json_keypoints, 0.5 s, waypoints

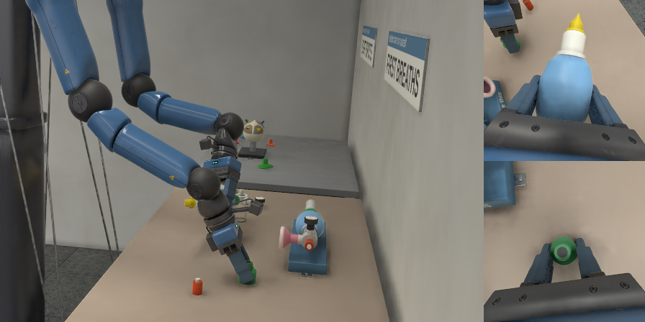R 603 -206 21, 46 12 -88, 24 -97 0, 39. L 462 -20 108, 4 -58 -82, -87 38 -31, 74. Base. Camera 954 -1593 589, -26 94 -21, 96 27 6
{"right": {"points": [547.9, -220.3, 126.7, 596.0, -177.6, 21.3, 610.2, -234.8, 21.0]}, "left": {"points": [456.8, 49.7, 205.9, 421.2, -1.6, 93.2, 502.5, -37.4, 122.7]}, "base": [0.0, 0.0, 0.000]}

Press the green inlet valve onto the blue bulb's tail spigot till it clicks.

{"right": {"points": [553.8, -200.0, 173.1, 591.2, -161.3, 63.4, 605.4, -204.7, 62.4]}, "left": {"points": [452.4, 47.3, 215.4, 434.4, 11.6, 95.5, 494.3, -30.6, 125.1]}, "base": [0.0, -0.2, 0.000]}
